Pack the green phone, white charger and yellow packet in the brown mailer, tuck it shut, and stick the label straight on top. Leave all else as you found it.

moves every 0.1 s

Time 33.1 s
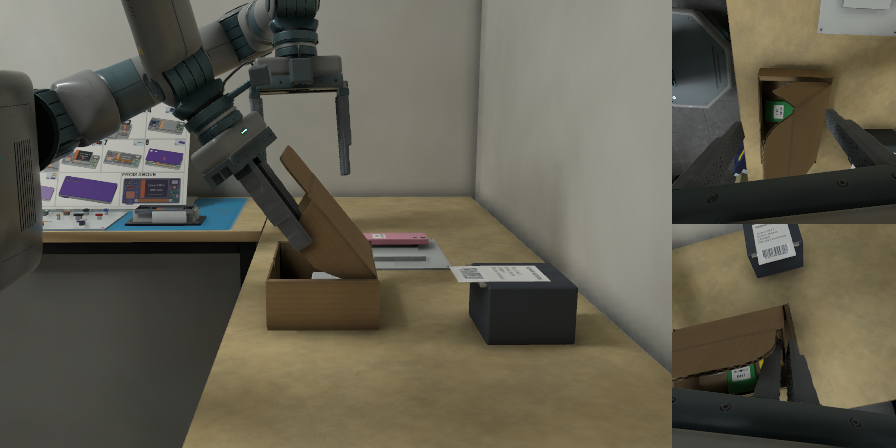C512 R491555493559581500470522407008e437442433 L488540534505598481599498514112e457484630

L490500472505514503500
hold
hold
hold
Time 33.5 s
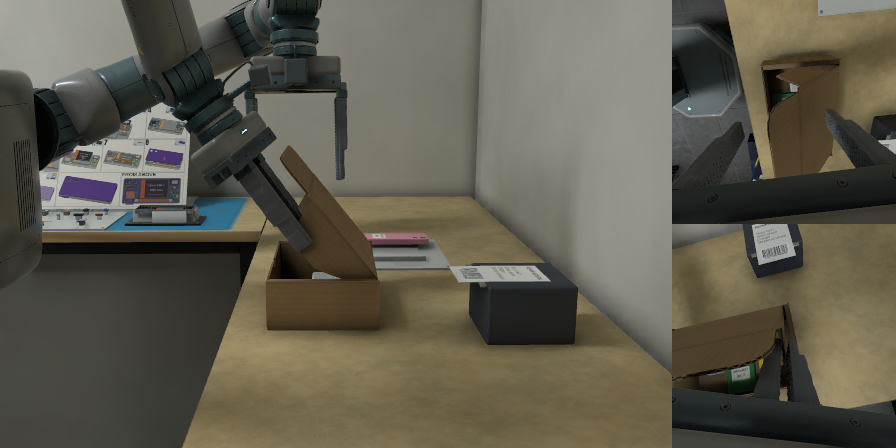C512 R491555492559581500470522407008e437442433 L486540530502599483600499506112e462482622

R499499500500500500500
hold
L499499499
Re505505496 L496500492501503501500
R499500500 L493502484502505501500
Re508508493 L490504479502505501500
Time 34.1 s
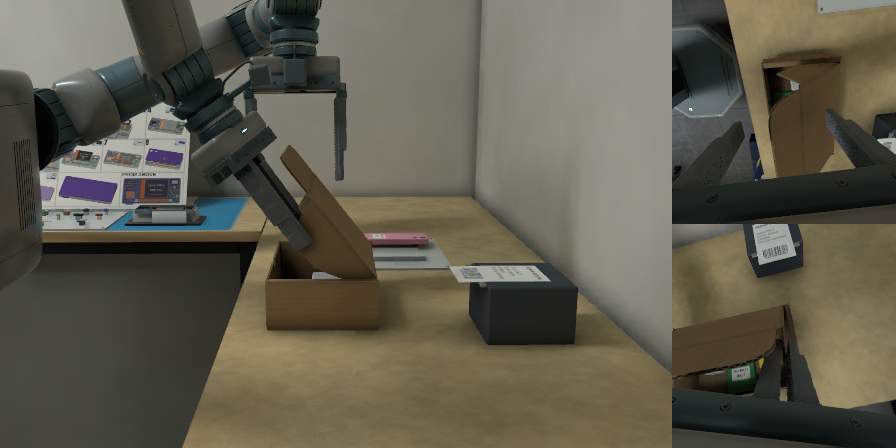C512 R491555493559581500470521407008e438442432 L486540528501599484600500504112e463482620

L488506480502503500500
R499503499501500498500 L486509485
R499507499501500496500e514513496 L484512491501501500500
R497512500500500494500e523522496 L485515495
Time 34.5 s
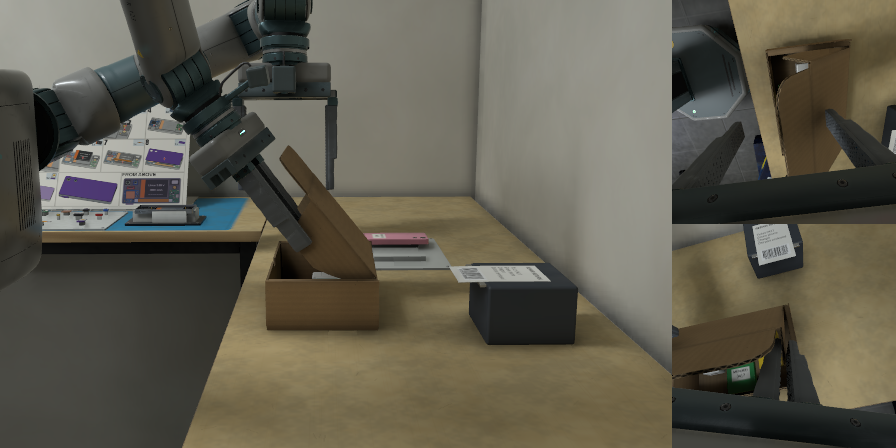C512 R491555492559580500471522407008e439444431 L482542523501599486600500501112e465481615

R495515500500500493500e529529496 L487515498
R495513500501500494500e525526497 L491512499
R496507500501500496518e516517498
Re507508499
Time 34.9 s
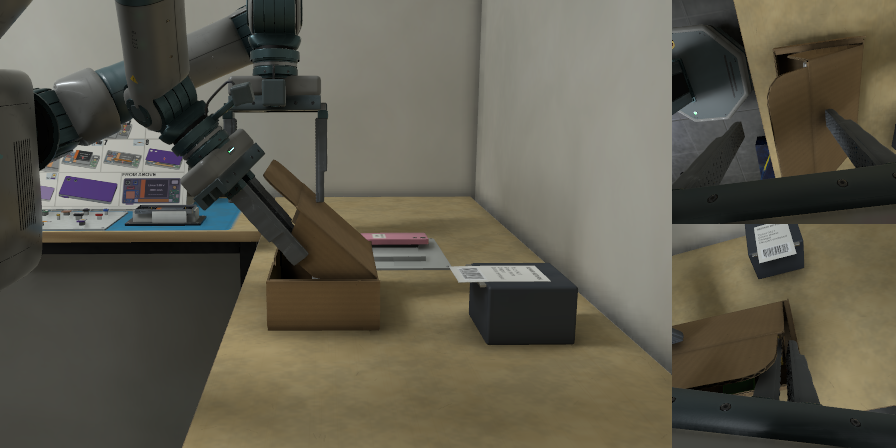C512 R490559493565576501473524407008e446451430 L479547522500599486600500501112e466482615

hold
hold
hold
R495498499495494501500e503506492
R490496498489486503500e500504487
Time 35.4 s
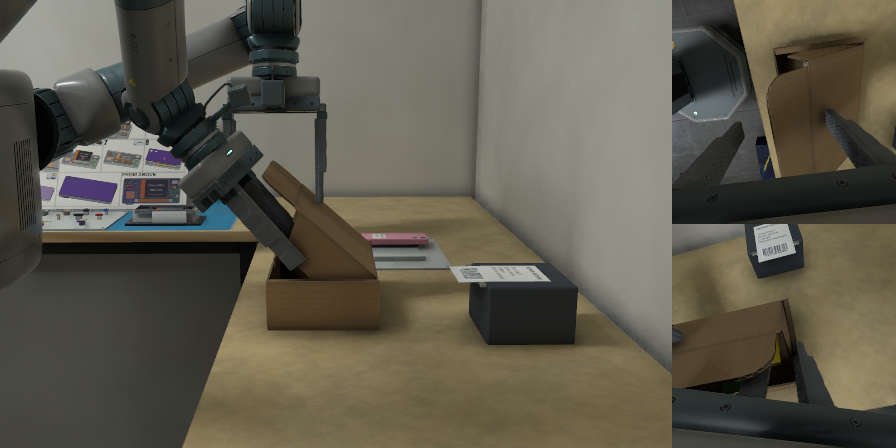C512 R489560492565576501474524407027e447451430 L479547522501599486600500501113e466482615

R478494495484475508500e488495478
R467492491480467513500
R466490485483462515500
R472490478488462514500
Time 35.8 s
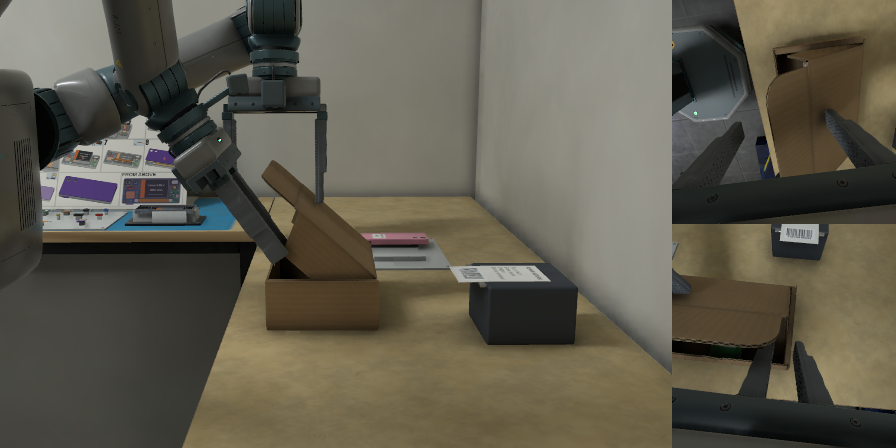C512 R481558490556583504502503400026e441448422 L479547522500599486600500501113e466482615

R481492471494463512500e464509424
R493492469497465509500e469521422
R504491471499466507500e478538422
R513490474499466505500e489554425
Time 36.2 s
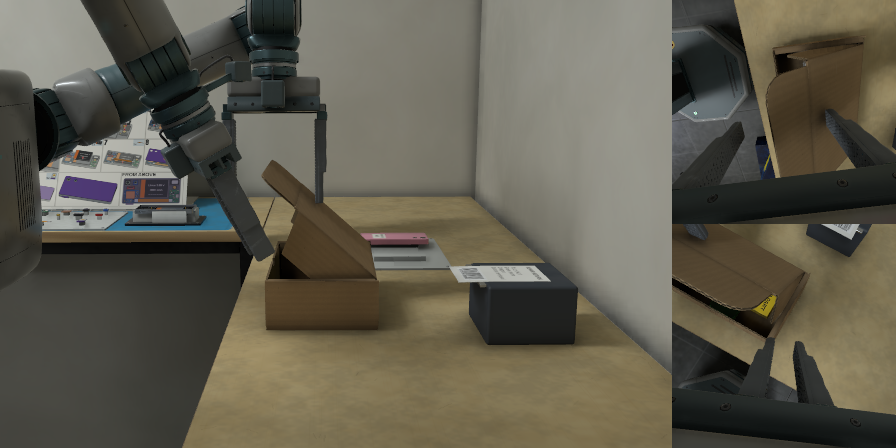C512 R477556482543589517536500407026e430453398 L479547522500599486600500501113e466483615

R524489478499466504500e502566435 L498501499500500501500
R537486484499466504500e515571452 L497504499501500502500
R548483490499465503500e527571471 L495506499502500503500
R557481495499464503504e539570490 L493511498504500505500
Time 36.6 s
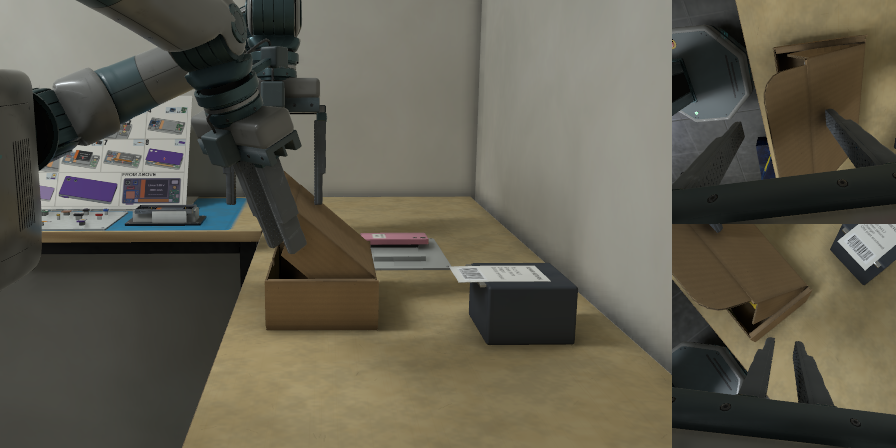C512 R485552476529591529567502426026e433474380 L478548522500599487600500501112e466483615

R564480498499461502500e549569507 L490517497506501508500
R568487505501461503500e556560526 L489524496508501511500
R566505522504463504500 L490529495508501514500
R561525539506468505500 L492530496507501515500
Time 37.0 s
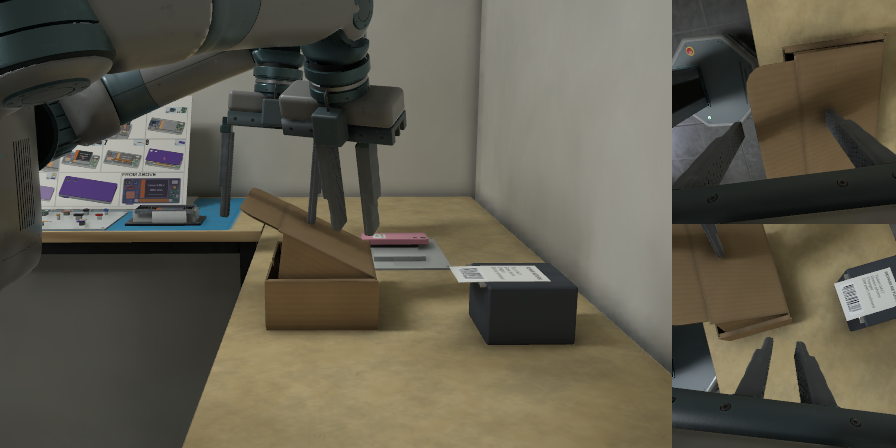C512 R506546475511592538591505459030e448493384 L476553521492599493600508501112e470485608

R554541553508473505500 L495526498505501513500
R548547561509477505500 L499519499503501509500
R538548564508481504500 L503511500
R526543566507485503500 L506507500501500502475
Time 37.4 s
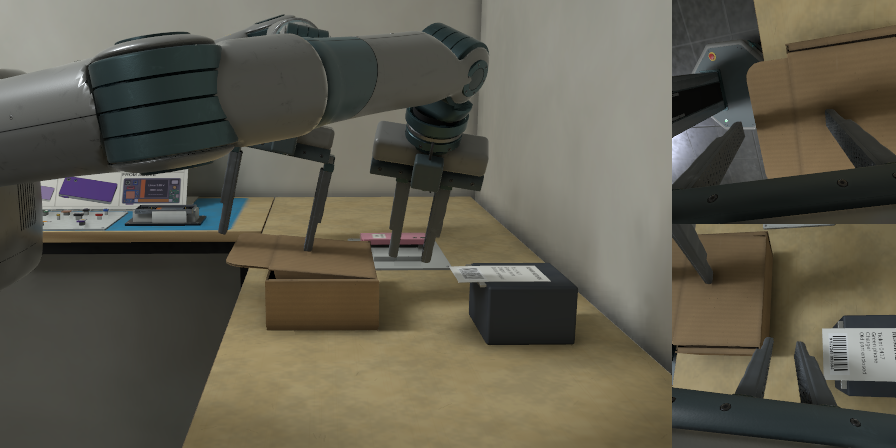C512 R524558490492588547598515489030e466508406 L475561520479598500598521501112e474490604

R508535570504491501500 L509504501500500501500
R493526569502495500500 L508503501
R485516560
R487510543
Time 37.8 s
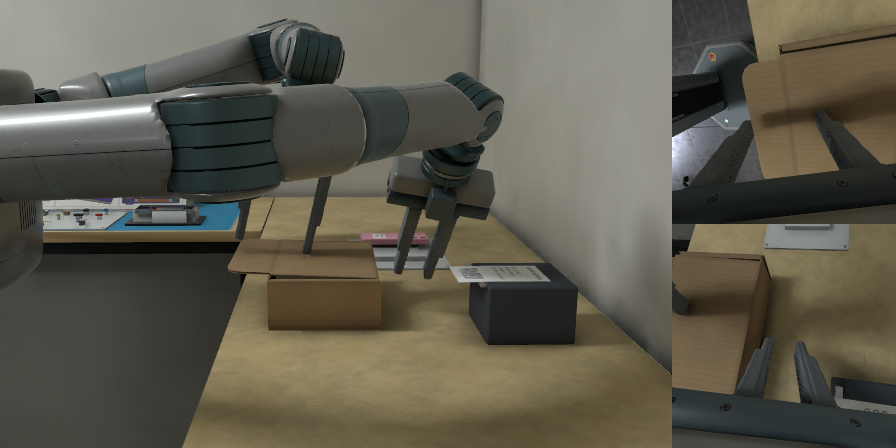C512 R526570513484585550598518501030e474515422 L478562520478597500597522501086e474492603

R492505524
hold
hold
hold
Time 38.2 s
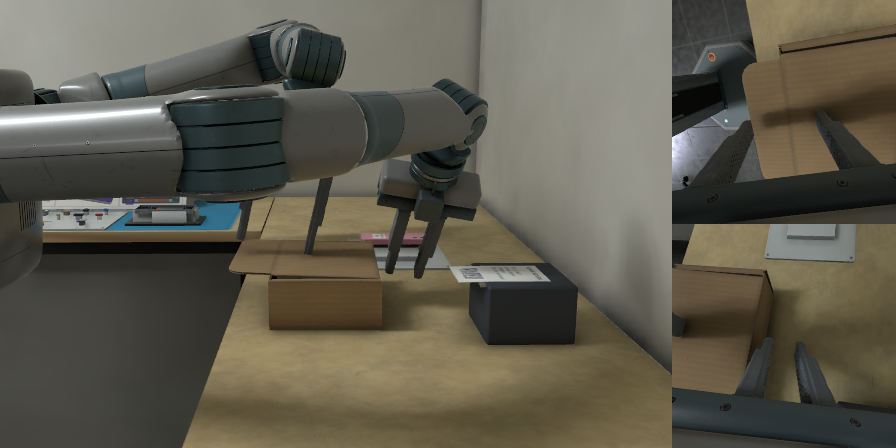C512 R525571519485585550599517501030e474516425 L478562520478597500597522501086e475492603

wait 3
R499499501
hold
hold
R497499500e500498500 L502502500500501493500e498495499
R494499499500501500500 L504504500500502486500
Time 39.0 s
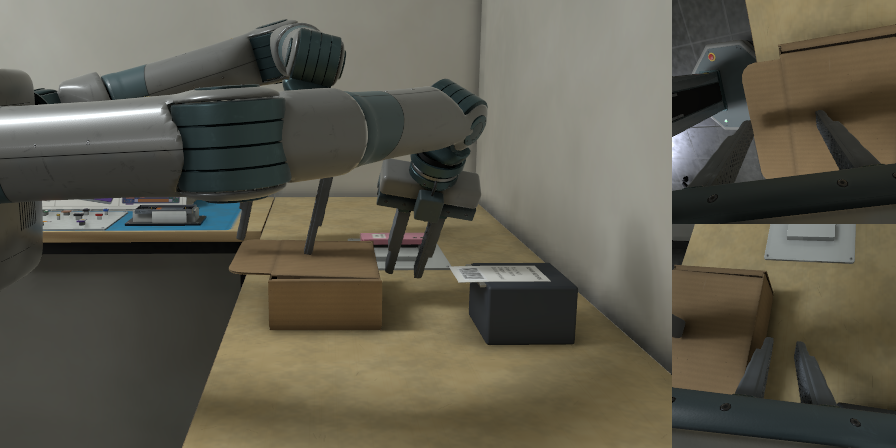C512 R525571519485585550599517501030e474516426 L478562520478597500597522501086e474492603

R491499498 L504507500500502480500
R490498498500501500500 L502507500500501478500
R492499499 L502508500500500477500
L503508500500500477500e495485498
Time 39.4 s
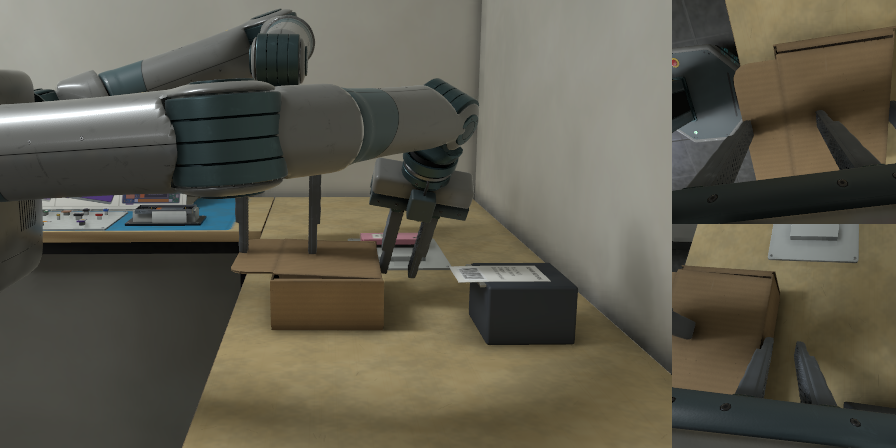C512 R522571519485585550599517500030e474514423 L479565520501600500600499499087e472487604

L504509500500500476500e496485494
L506509500500500475500e497486491
L510509500500500477500
L515508500500500480500
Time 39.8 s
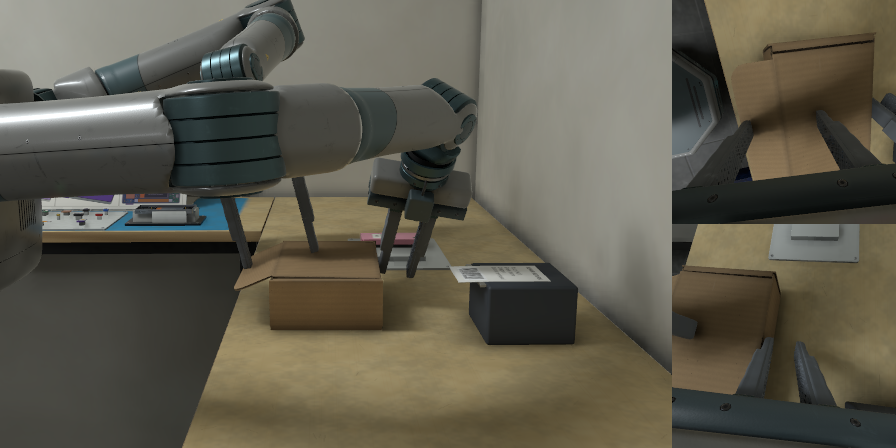C512 R522571519486585550599517500030e474514423 L481567520524597500597476499087e471482602

L520505500
L522503500
R497499500500500501500 L519502500
L512501501
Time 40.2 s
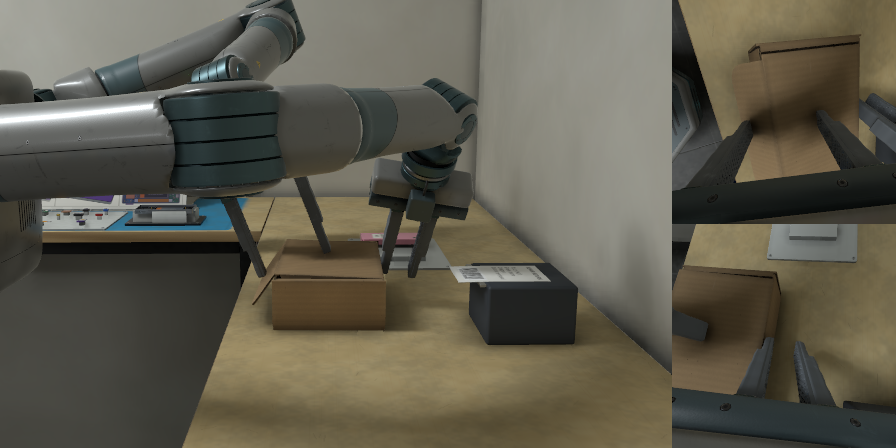C512 R523571519486585550599516499028e474514423 L486569520536593499593464499089e471482601

L497501501
L483501501
L471501501
L466500500501500497500
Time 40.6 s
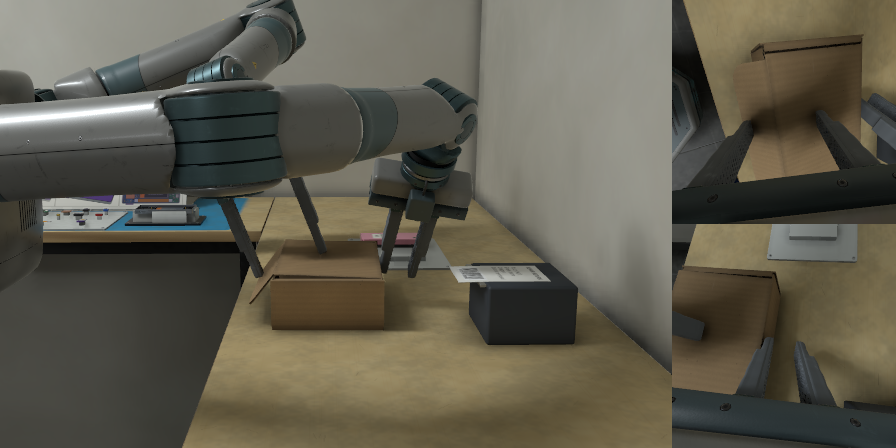C512 R522571519486585550599517499030e474514423 L483569520537593499593463499087e471482601

R497500500 L473500500501500498500
L485499500500500500500
L499499500500500502500
L509498500e499501505
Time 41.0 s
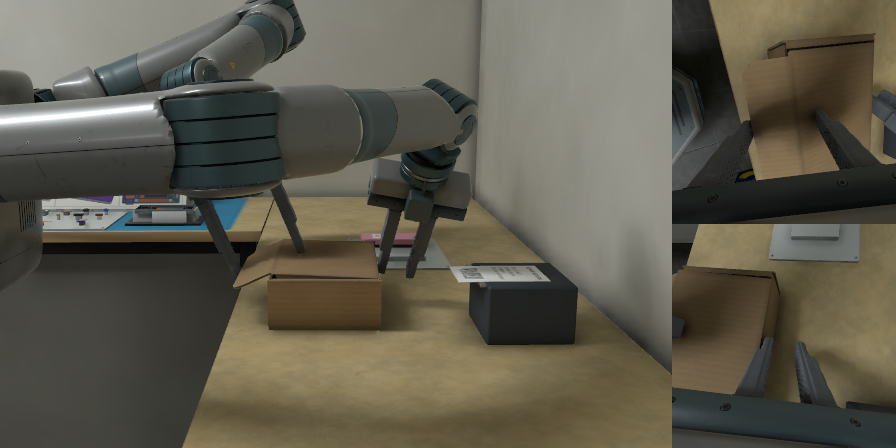C512 R522571519485585550598517499030e474514423 L477569520538593499593462499087e471481599

L515497500500500497500
L518495500500500492500
L520492500500500489500
L521490500500499490500
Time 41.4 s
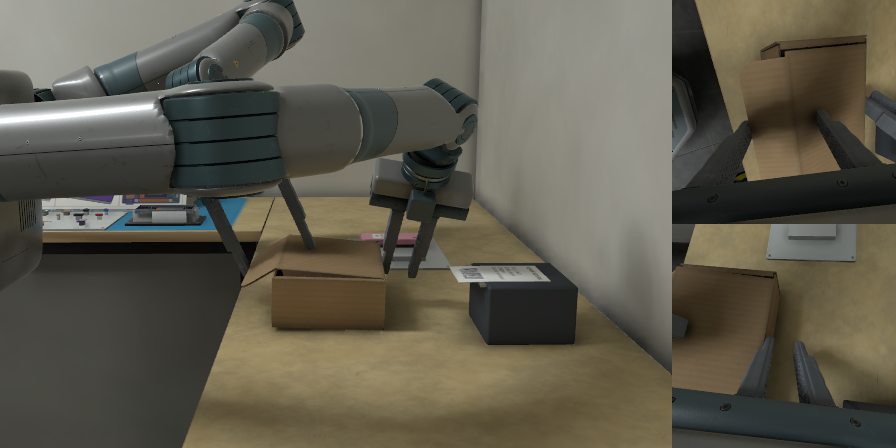C512 R523571519486585550599517499028e474514423 L480568520541591499591459499089e471479599

L522489500500499497500
L522488500500499504500
L522488500500499509496
L523490500499499512500
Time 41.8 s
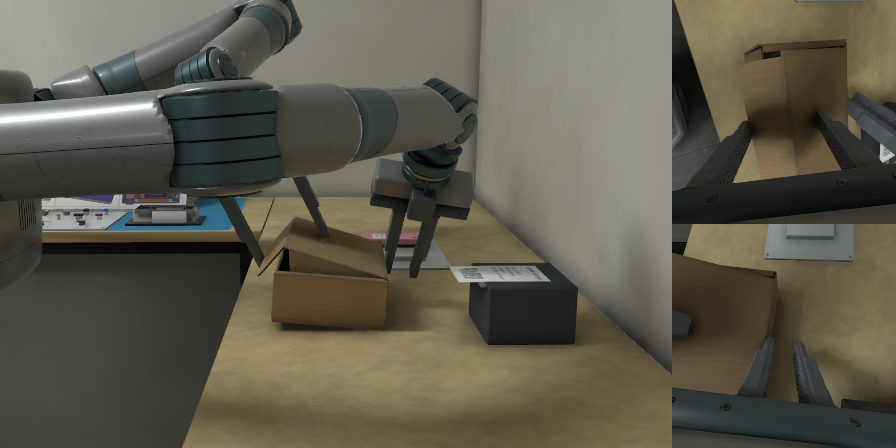C512 R523571519487586550599516498027e474514423 L486563520543590500590457499089e470478600

L525495501499499514500
L526501501499499515496
L519505501499500515490
L509506500500500514500
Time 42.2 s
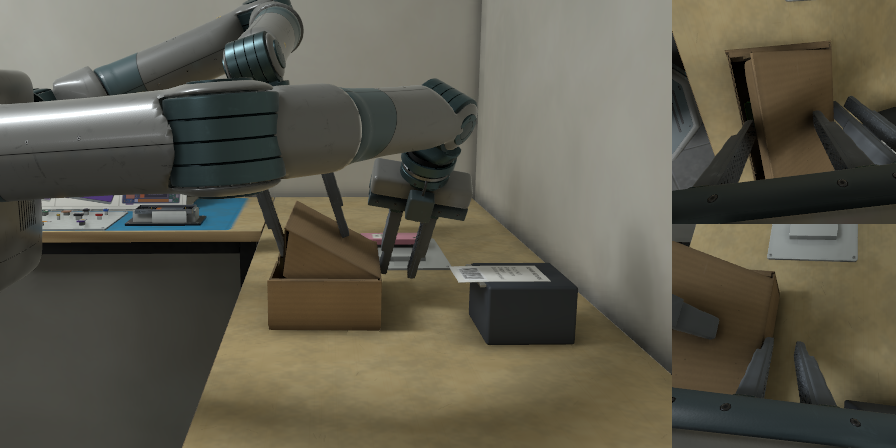C512 R522571519486585550599517499030e474514423 L494562520529596500596471499078e470481603

L499507500500500514509
L494508500500500515500
L494508500499500515500e506514499
L494508500499500514500
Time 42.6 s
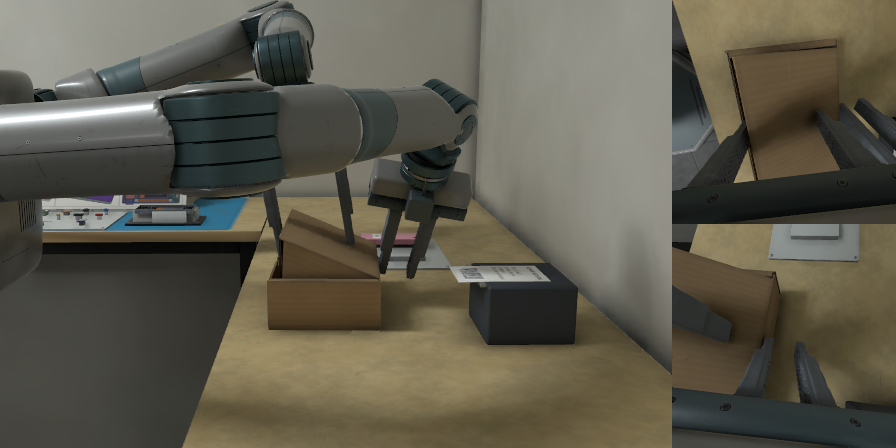C512 R522571519485585550599517499030e474514423 L493563520517599500599483499088e472485603

hold
L497506500500500507500
hold
hold
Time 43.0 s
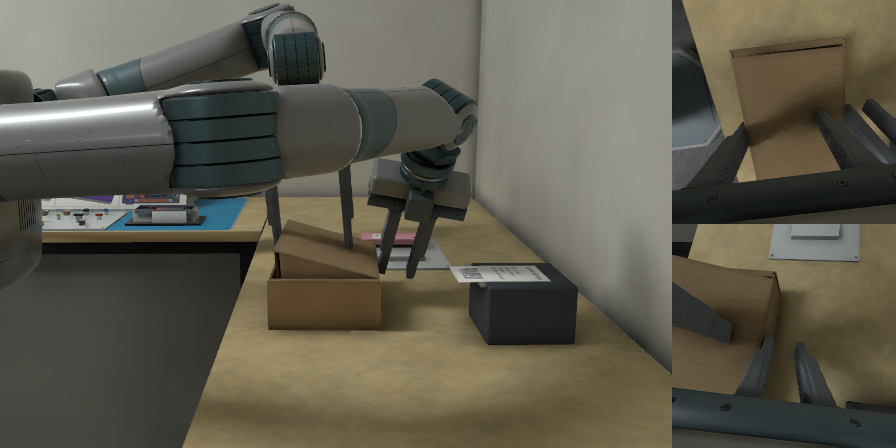C512 R522571519485585550599517499030e474514423 L492564520508600500600492499089e472485603

hold
L499500500500499503508
R499499500 L497494500
R501496497 L492489501500501503500
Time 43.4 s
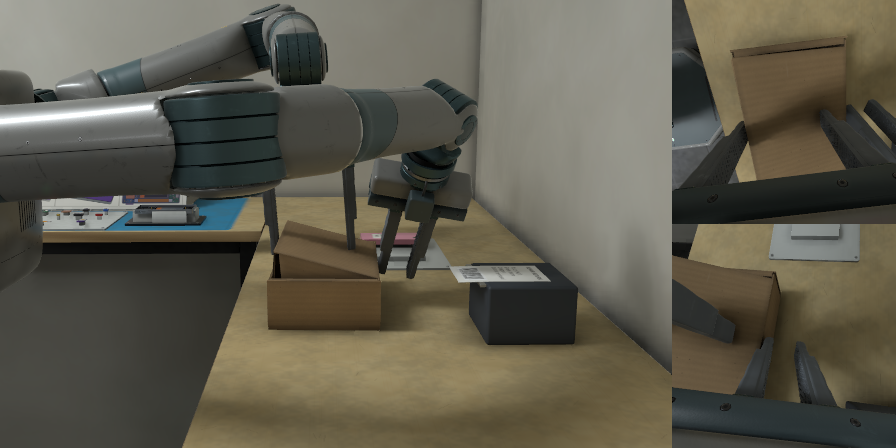C512 R522571519485585550598518500030e474515423 L492564520507600500600493499097e472486603

R503493493499501498500 L483483501
R507487484497502491500 L465479501500502503500
R510482475493503483500 L451479501500502505500e492485506
R514481464488505472500 L449489501500502505500
